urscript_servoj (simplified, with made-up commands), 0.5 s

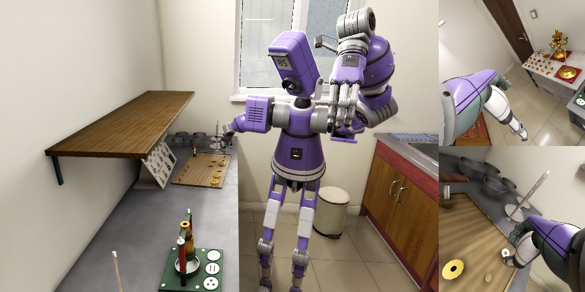R joints -61 -2 58 97 31 -56 96, -317 -523 55, -1 -1 -100, -86 -51 1, 33, tips 15 23 125, 24 71 125, 6 70 125, -10 40 66. L joints 131 12 -42 54 48 -112 26, 585 122 621, 0 0 -100, -100 0 0, 96, tips 15 12 123, 21 -106 124, 4 -106 125, -13 -107 122. Torso joints 472. Base. Camera 1240 104 783, -85 -36 -38, -39 92 0
right: servoj([-1.0590, -0.0266, 1.0156, 1.7011, 0.5411, -0.9703, 1.6799])
right: rq_move(168)
right: set_thumb([0.015, 0.023, 0.125])
right: set_index([0.024, 0.071, 0.125])
right: set_middle([0.006, 0.070, 0.125])
right: set_ring([-0.010, 0.040, 0.066])
left: servoj([2.2915, 0.2074, -0.7279, 0.9435, 0.8313, -1.9631, 0.4578])
left: rq_move(0)
left: set_thumb([0.015, 0.012, 0.123])
left: set_index([0.021, -0.106, 0.124])
left: set_middle([0.004, -0.106, 0.125])
left: set_ring([-0.013, -0.107, 0.122])
set_torso([0.472])
set_base([0.000, 0.000, 0.0000])

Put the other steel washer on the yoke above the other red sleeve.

right: servoj([-1.0459, -0.0281, 1.0161, 1.6822, 0.5192, -0.9708, 1.6874])
right: rq_move(167)
right: set_thumb([0.015, 0.022, 0.124])
right: set_ring([-0.010, 0.040, 0.065])
set_base([0.000, 0.000, -0.0001])
